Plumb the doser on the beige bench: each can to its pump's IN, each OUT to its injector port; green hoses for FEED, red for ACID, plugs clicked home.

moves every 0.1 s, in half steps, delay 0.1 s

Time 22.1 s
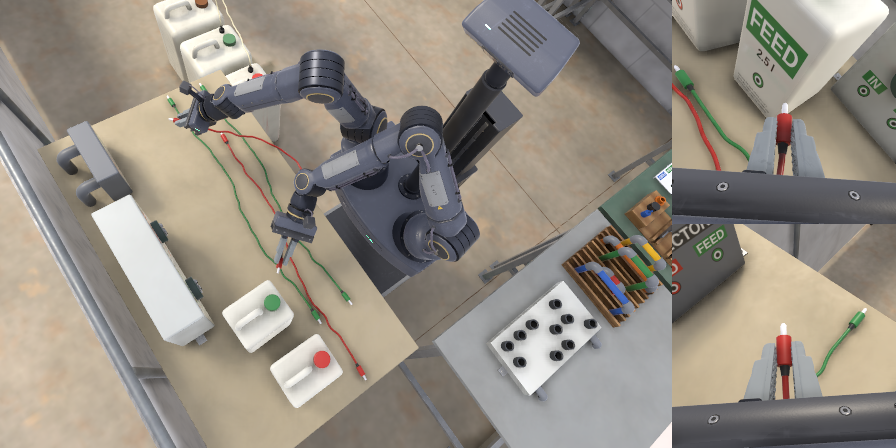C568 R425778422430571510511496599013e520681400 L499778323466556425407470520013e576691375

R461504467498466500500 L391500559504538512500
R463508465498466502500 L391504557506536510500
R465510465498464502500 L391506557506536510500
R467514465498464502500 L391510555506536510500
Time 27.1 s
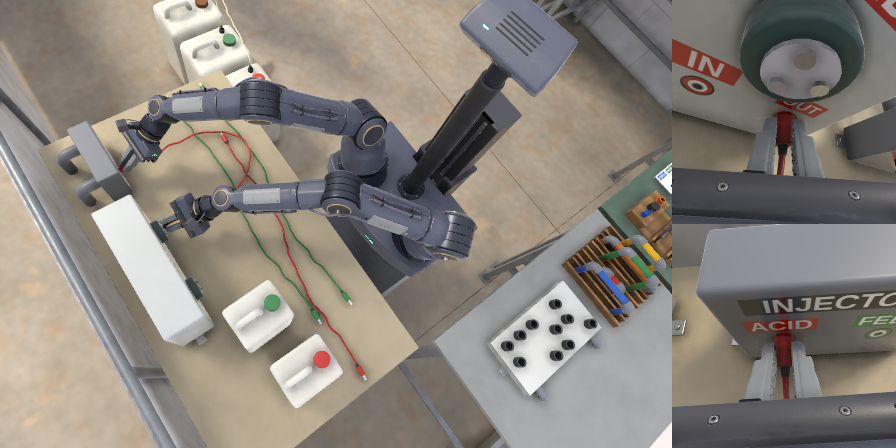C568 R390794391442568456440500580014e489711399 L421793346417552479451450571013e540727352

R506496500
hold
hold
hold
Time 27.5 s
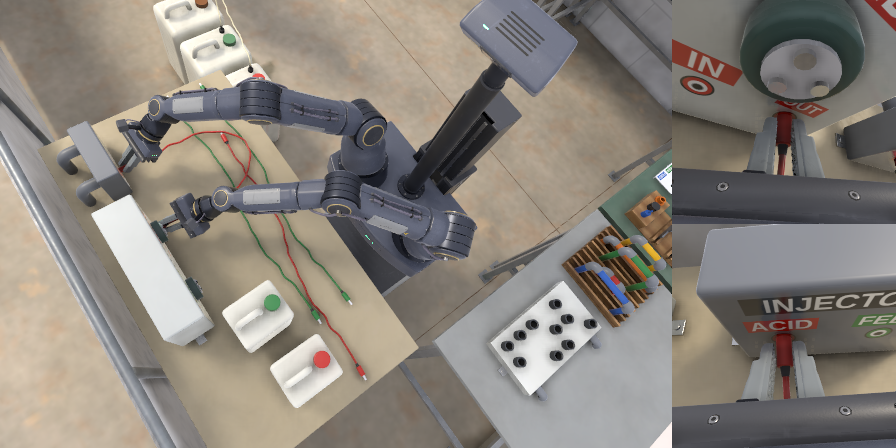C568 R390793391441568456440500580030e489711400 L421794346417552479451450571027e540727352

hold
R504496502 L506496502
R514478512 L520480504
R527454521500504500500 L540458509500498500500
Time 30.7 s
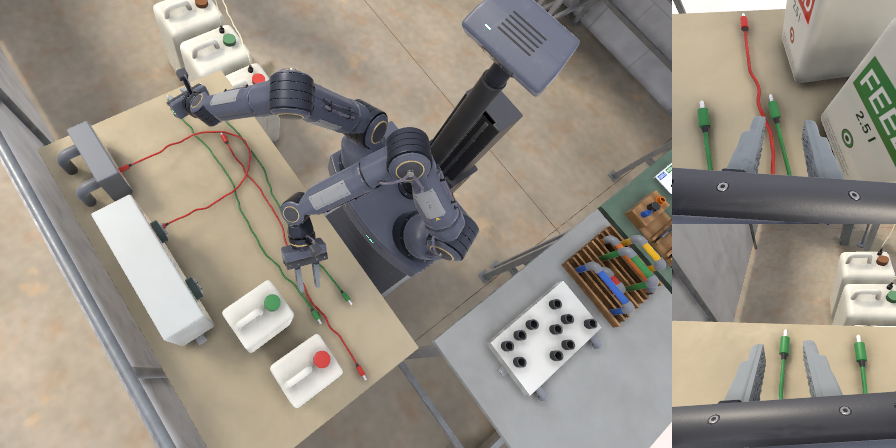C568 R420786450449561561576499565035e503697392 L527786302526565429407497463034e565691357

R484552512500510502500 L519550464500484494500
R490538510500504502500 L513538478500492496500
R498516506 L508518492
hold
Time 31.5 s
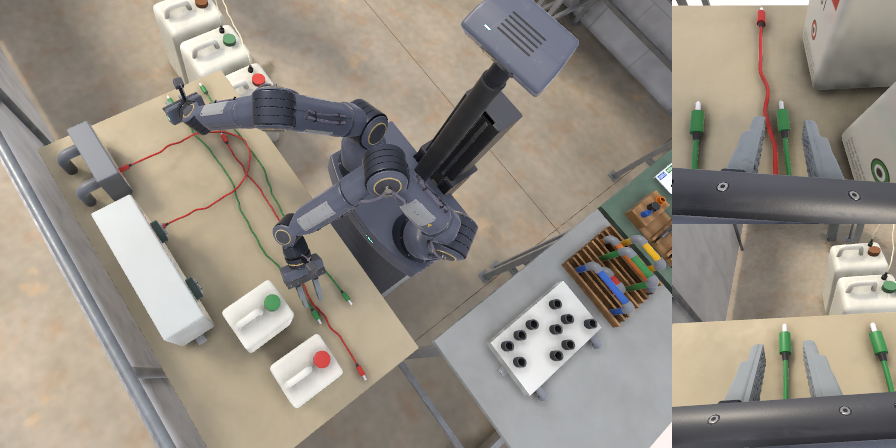C568 R417795452452560563579500561035e497705391 L529794296534564431410501456034e558697353

hold
R504496498
L502500500
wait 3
R500500502 L506510490500498502495
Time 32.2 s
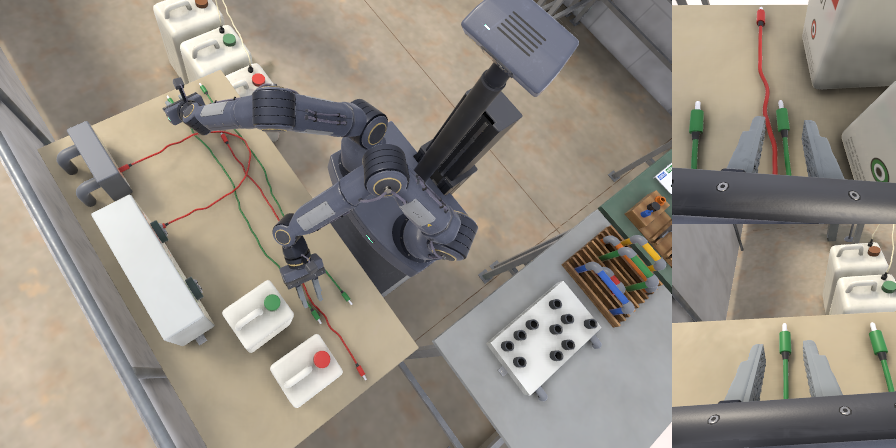C568 R417794452452560563579500561035e497705391 L529794297534564431410501456034e558697353

R498506506 L510524480
R496512508500502500500 L513540470500496500500
R494514512 L513544468
R490516516500504500500 L513536474
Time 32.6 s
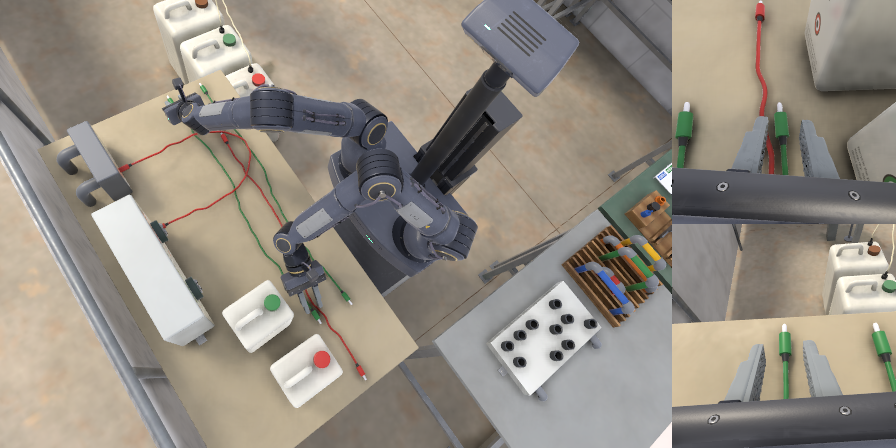C568 R416797454452560564580500560035e495707391 L531801291535564432411500454029e554701350

R488520516 L510524484
R490522516500502500500 L500510490
R490522516500502502500 L492502492
R492518512 L488500492
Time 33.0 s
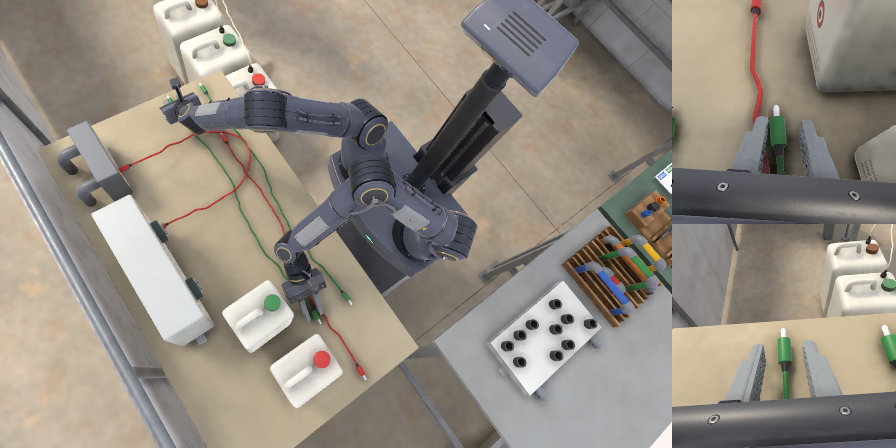C568 R413802458454560565581500558035e491712393 L531805288535564432411500454029e552703349

R496514508500502500500 L490500492
R500510504
R500508502 L500500498
R500508502 L502504500
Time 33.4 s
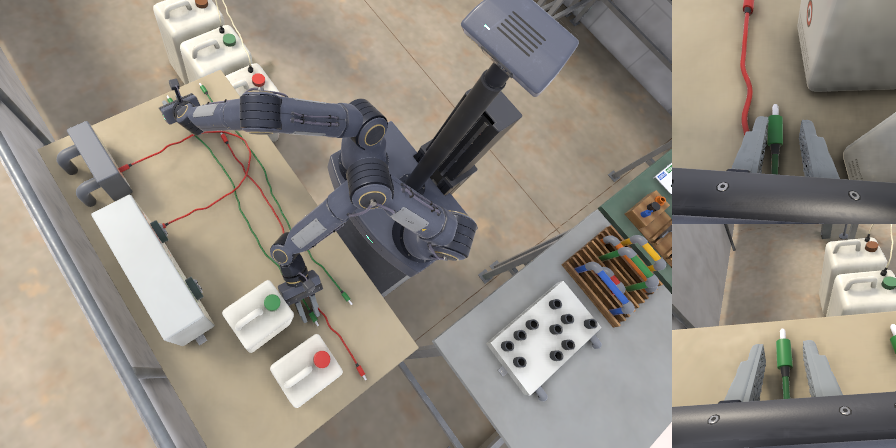C568 R412805459454560565582500557035e489715394 L529805287535564432411500454029e551704348

R500506502 L502506500
R502506502 L502508500
R502504502 L502508500
L502506500
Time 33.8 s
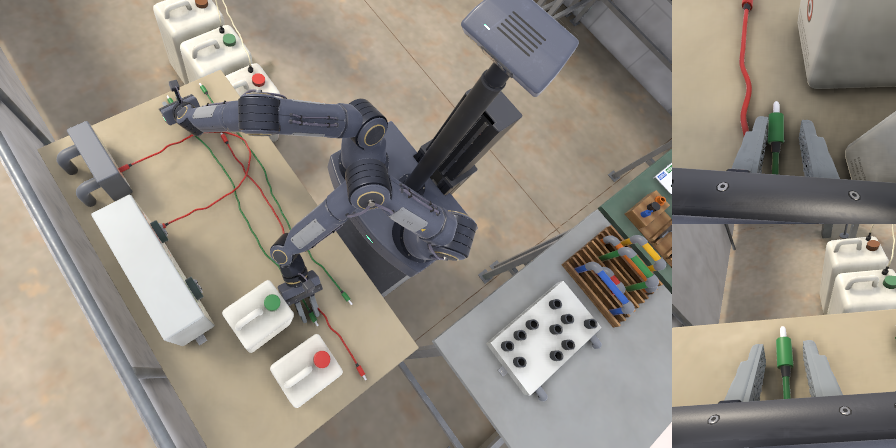C568 R412807459454560565582500558035e488716394 L529806287535564432411500454029e550705348

hold
hold
hold
L502482500
L500464504
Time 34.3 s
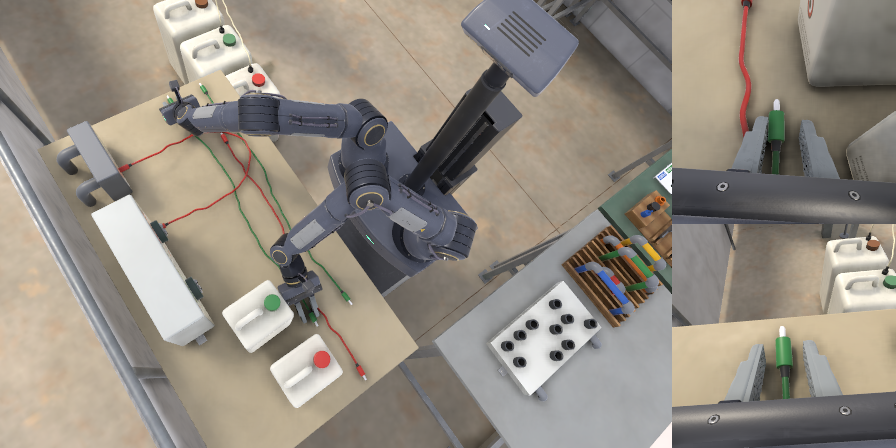C568 R412807459454560565582500558035e488716394 L529807287535564432411500454029e551705348

L492452520
L485450534e520474496
L483456536e516478494
L487468526
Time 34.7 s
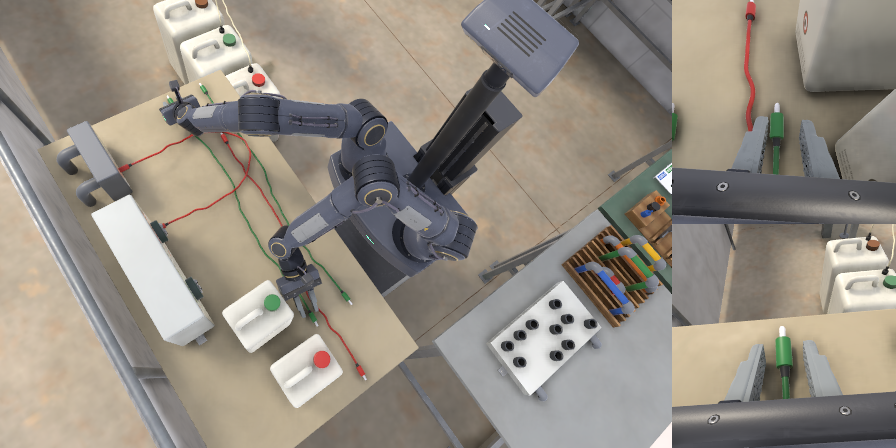C568 R412807459454560565582500558035e488716394 L526797292535565432411500454029e555699348

L494482514
hold
hold
hold
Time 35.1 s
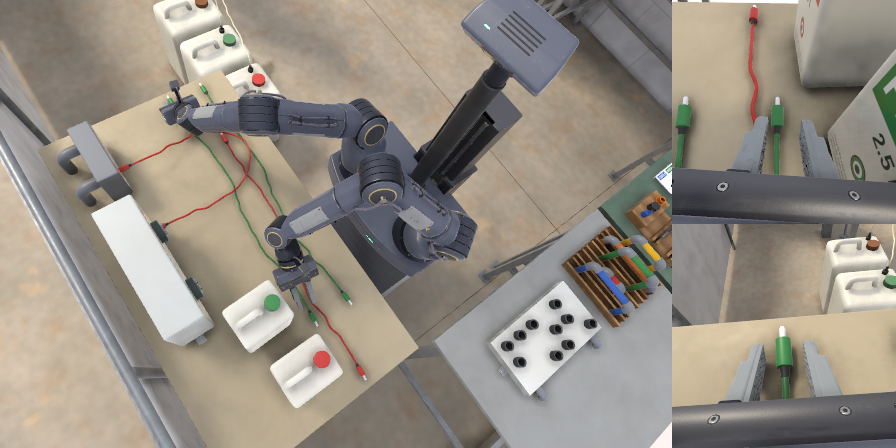C568 R412807459454560565582500558035e488716394 L525794295535564432411500454029e556698348

L510512492500502500503
L516524484500506500500
L523536473500508500500
L525542469500510500500
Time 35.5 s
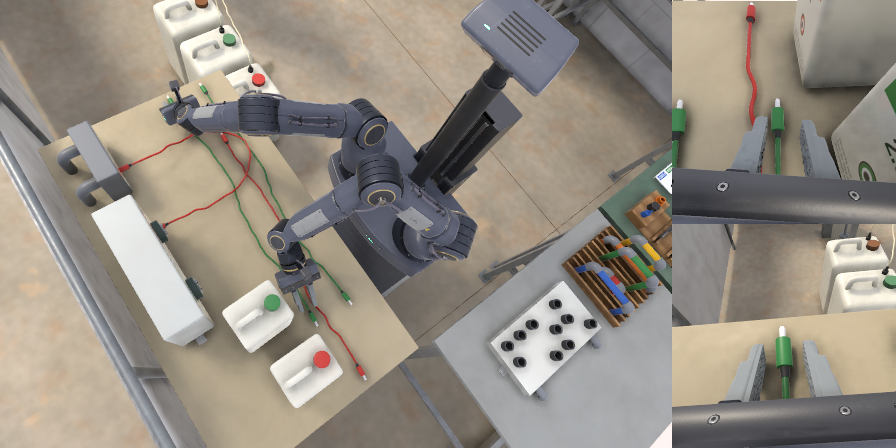C568 R412807459454560565582500558035e488716394 L527798292533564431410500457032e555699348

L521540473500508500500
L514532484500506500500
L508524492
L506518494
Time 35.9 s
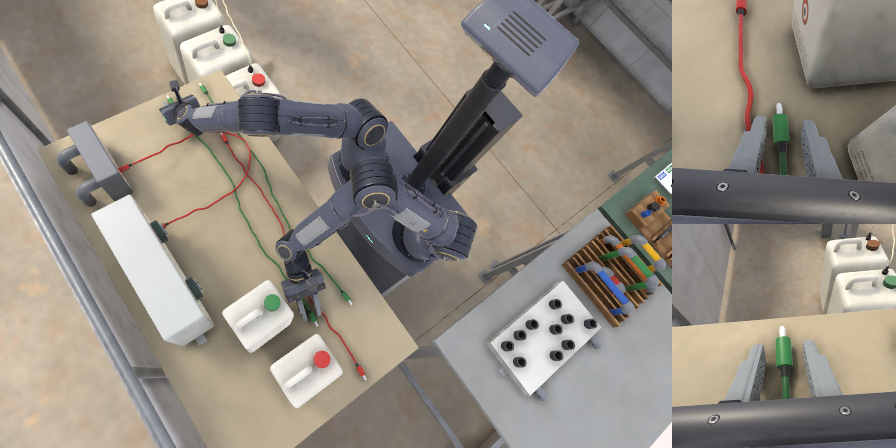C568 R412807459454560565582500558035e488716394 L530806288530564429408501461032e552703347

hold
L502502498
hold
hold
R502498500500500500466 L502500500500500502468
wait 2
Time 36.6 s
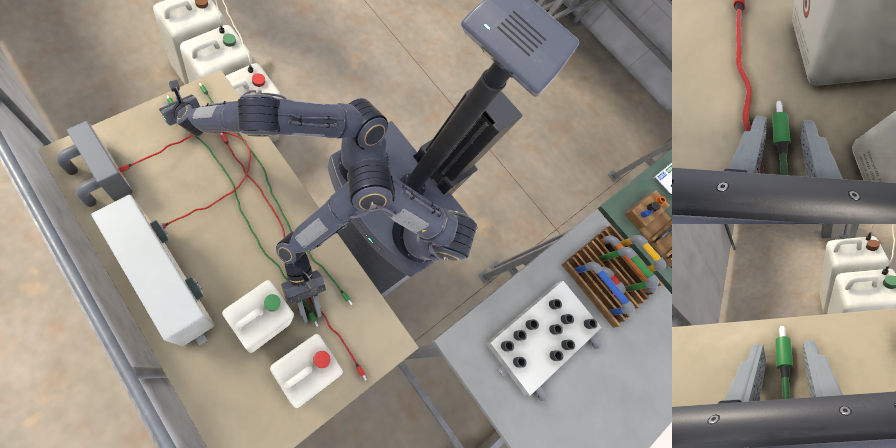C568 R412807459454560565582500558035e488716394 L530807288530564429408500461032e551703347

hold
hold
hold
R504494498 L502494500
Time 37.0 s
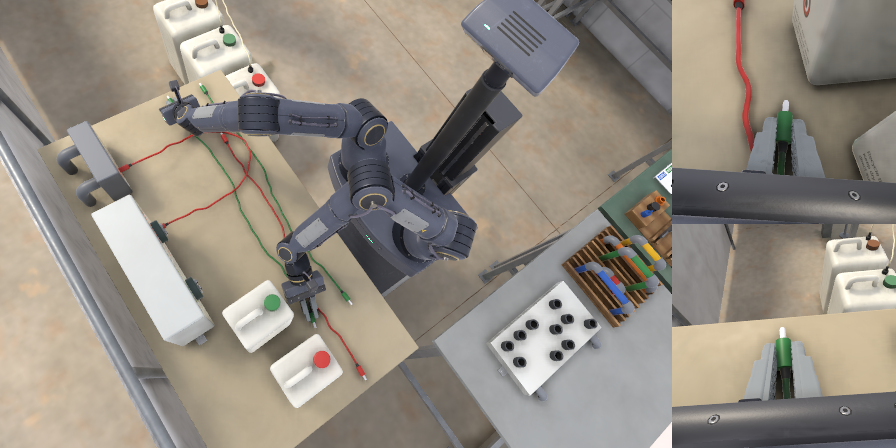C568 R412807459454560565582500558013e488716394 L530807288530564429408500461013e551703347

R502472496500498500500 L500474504500502500500
R500448492500494500500 L494450512500504500500
R496426480500486500500 L483432532498514502500
R489420466500476500500 L469428553498524504500
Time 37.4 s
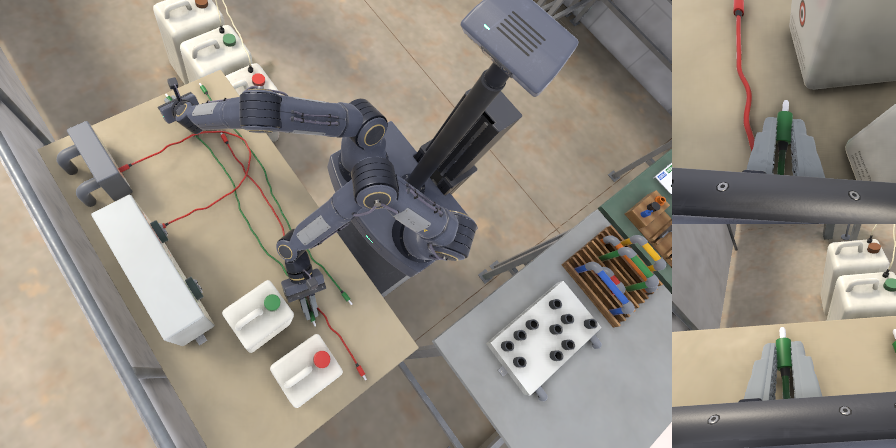C568 R411800458453561564580499560013e492709396 L529800289528564429407500463013e557697348

R481426460500468500500 L460434565498530504500
R475440461500464500500 L456448565498534504500
R473454465500464498500 L455462559498536504500e537478535
R471462467500462498500 L457470553500536506500e533482531
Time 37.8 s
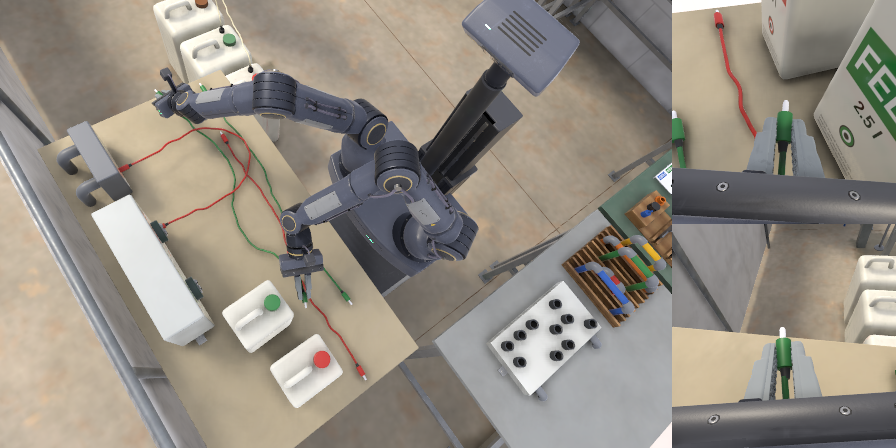C568 R407786450440561552564499577013e498699400 L520788303509564424401497485013e566690356

R471468471500462500500 L459476545500534506500
R473474471500462500500 L459480541500534504500
R475482471500462498500 L457484537500534504500
R479486472498462498500 L455488535502534504500
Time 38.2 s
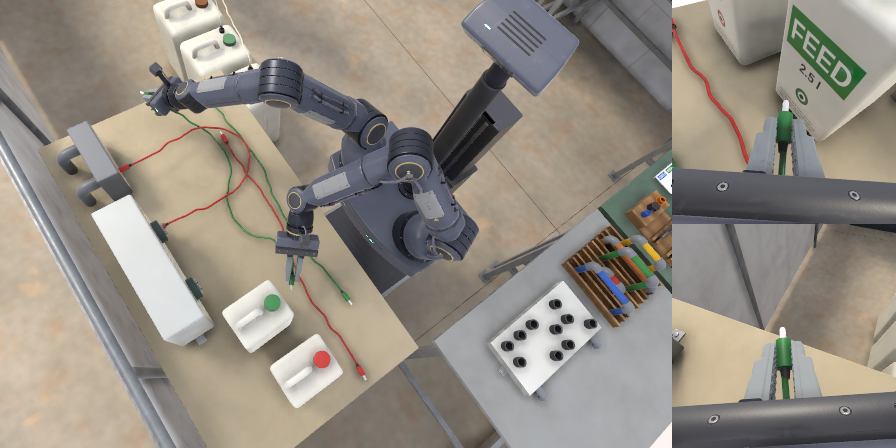C568 R400781444429562534541498591013e500695405 L511784312488564424401494510013e571687359

R481490472498462500500 L451490531502534506500
R485492470498462500500 L447492525502534506500
R487498468498462500500 L446494519502532504500
R489500470498462500500 L442496519502532504500
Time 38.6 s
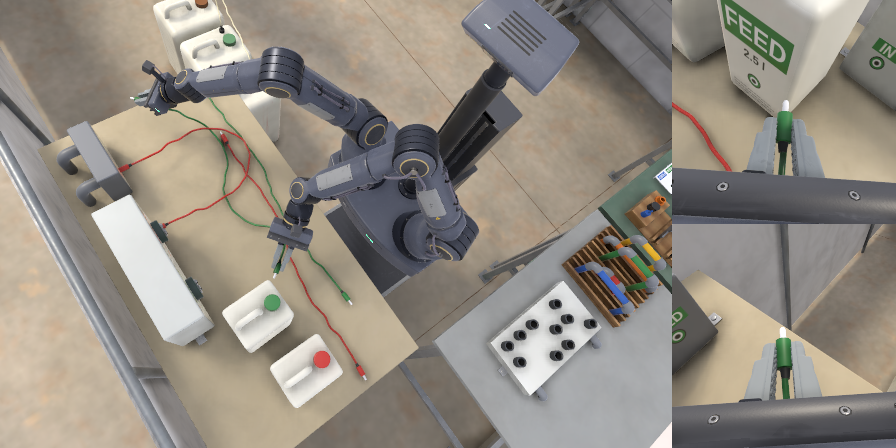C568 R396779439423562513515499599013e500695410 L500782318469564430406490533013e572687359

R491506470498462500500 L440498515502532504500
R491508468500462500500 L440502509502532504500
R493510468498462502500 L436504504502530504500
R495514468498464502500 L436506500502530504500e476518497
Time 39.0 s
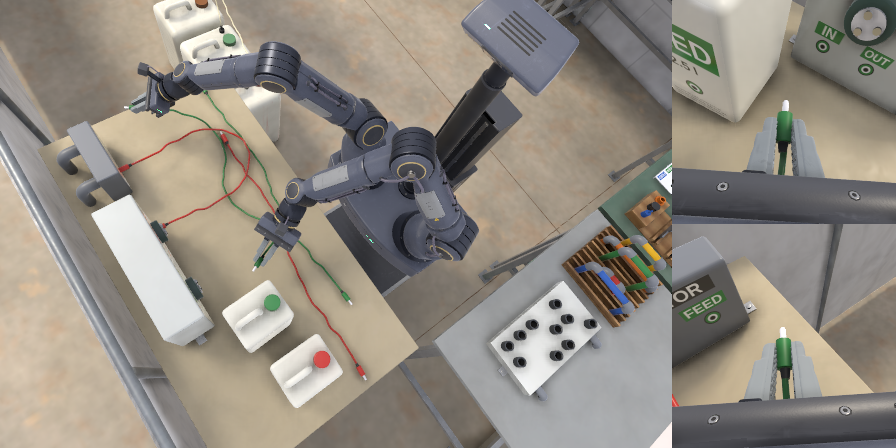C568 R393781432423563491488499599013e496698414 L487782321452564440417488554013e569688357

R495518466498464502500 L434512498502530504500e470522495
R495522464500462502500 L432516496502530504500e466526489
R493526462500462502500 L428524490502528504500e458534487
R489528458498464502500 L424530486504528504500e452544487
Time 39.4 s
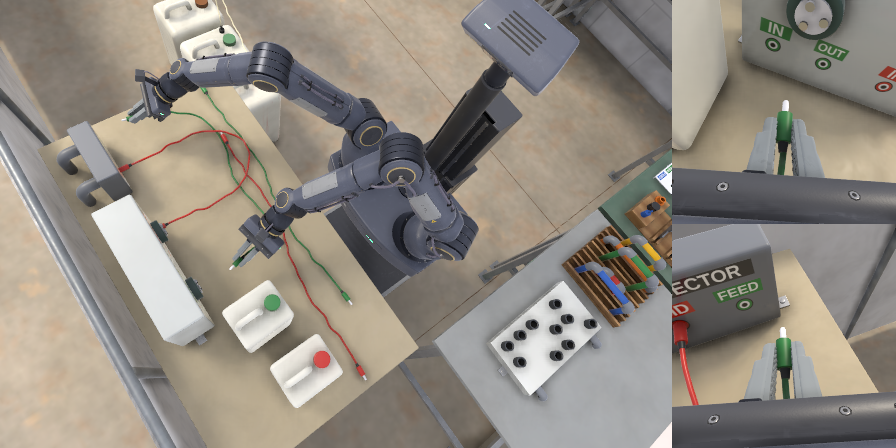C568 R391786425427561470461500592013e491704417 L472785321439564452430486570013e562694356

R481530456498470502500 L427534480504524504500
R475528459500476502500 L433532474502518502500
R473520465500486502500 L449524475500512502500
R477510475500494500500 L465512479
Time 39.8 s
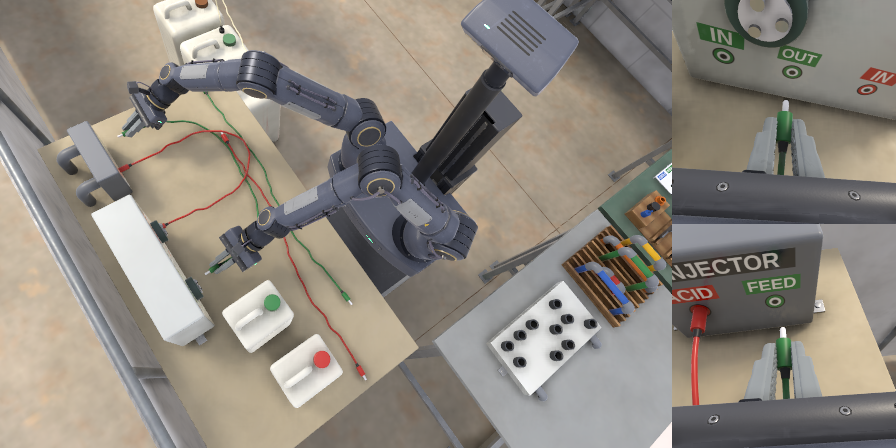C568 R386792416434561455443500583013e485714418 L457792316432564463442483580013e553703351

R488502486 L486504488
L498500496
hold
hold
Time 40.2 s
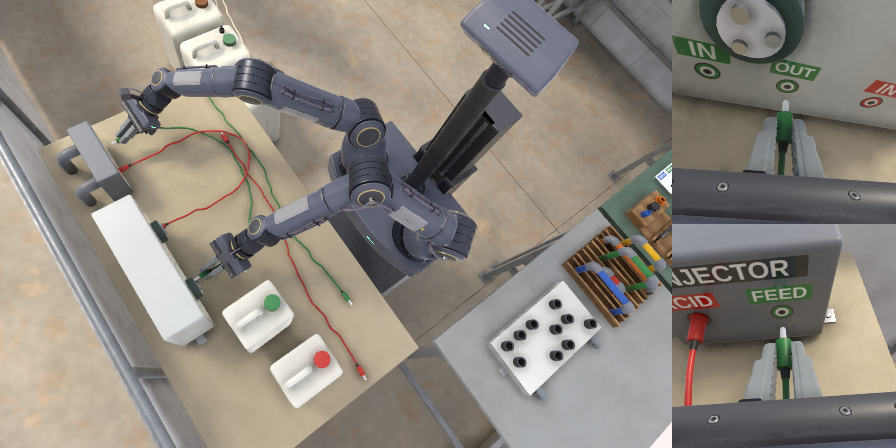C568 R384794414435561454442500582013e484716417 L454794315431563464443483580013e551704349

hold
R500498498 L502498496502500500500
R496498496498500502500 L498500494
R490498492 L492500490502500500500
